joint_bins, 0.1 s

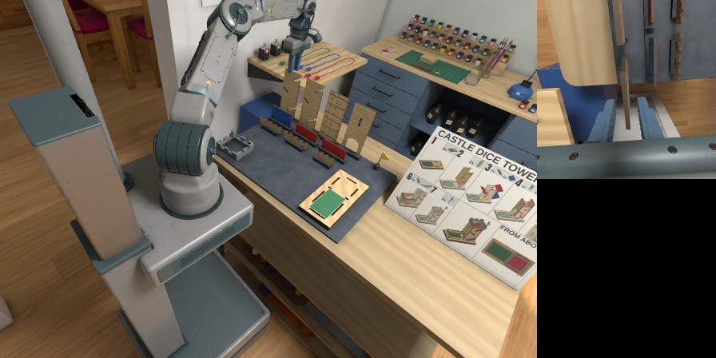R joints -41 62 -53 50 45 84 88, 690 250 238, 0 0 -100, -100 -9 0, 26. Torso joints 559. Base. Camera -187 -489 754, 52 48 -71, 73 -67 9

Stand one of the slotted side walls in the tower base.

127 129 126 131 130 126 126 61 128 128 128 128
